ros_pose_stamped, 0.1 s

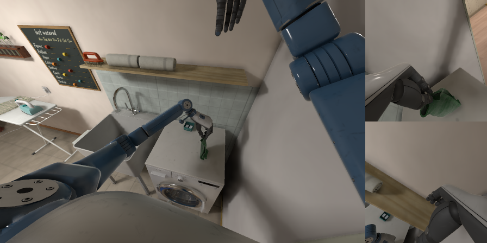R 828 102 816, 0 0 -100, 100 0 0, 136, tips 21 -16 175, 30 148 177, 6 149 178, -18 150 173, -40 147 146. L 749 84 199, 1 -14 -99, -7 99 -14, 0, tips 23 -56 178, 31 -76 180, 5 -71 179, -18 -70 173, -39 -73 155. Camera 140 31 869, 70 25 -67, 34 -94 0
right_pose: {position: {x: 0.8281, y: 0.1019, z: 0.8162}, orientation: {x: 0.707, y: 0.707, z: -0.001, w: 0.000}}
right_gripper: {position: 0.1363}
right_thumb: {thumb_x: 0.0212, thumb_y: -0.0155, thumb_z: 0.1753}
right_index: {index_x: 0.0299, index_y: 0.1485, index_z: 0.1770}
right_middle: {middle_x: 0.0056, middle_y: 0.1492, middle_z: 0.1779}
right_ring: {ring_x: -0.0178, ring_y: 0.1497, ring_z: 0.1727}
right_little: {little_x: -0.0399, little_y: 0.1470, little_z: 0.1459}
left_pose: {position: {x: 0.7492, y: 0.0842, z: 0.1995}, orientation: {x: -0.036, y: 0.997, z: -0.069, w: 0.004}}
left_gripper: {position: 0.0000}
left_thumb: {thumb_x: 0.0229, thumb_y: -0.0558, thumb_z: 0.1780}
left_index: {index_x: 0.0313, index_y: -0.0762, index_z: 0.1796}
left_middle: {middle_x: 0.0052, middle_y: -0.0706, middle_z: 0.1786}
left_ring: {ring_x: -0.0176, ring_y: -0.0698, ring_z: 0.1728}
left_little: {little_x: -0.0395, little_y: -0.0731, little_z: 0.1550}

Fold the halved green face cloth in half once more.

right_pose: {position: {x: 0.8281, y: 0.1022, z: 0.8161}, orientation: {x: 0.707, y: 0.707, z: -0.001, w: 0.000}}
left_pose: {position: {x: 0.7578, y: 0.1093, z: 0.1801}, orientation: {x: -0.037, y: 0.997, z: -0.067, w: 0.005}}
left_gripper: {position: 0.0005}
left_thumb: {thumb_x: 0.0258, thumb_y: -0.0944, thumb_z: 0.1614}
left_index: {index_x: 0.0281, index_y: -0.0534, index_z: 0.1703}
left_middle: {middle_x: 0.0065, middle_y: -0.0598, middle_z: 0.1731}
left_ring: {ring_x: -0.0176, ring_y: -0.0706, ring_z: 0.1728}
left_little: {little_x: -0.0394, little_y: -0.0734, little_z: 0.1550}
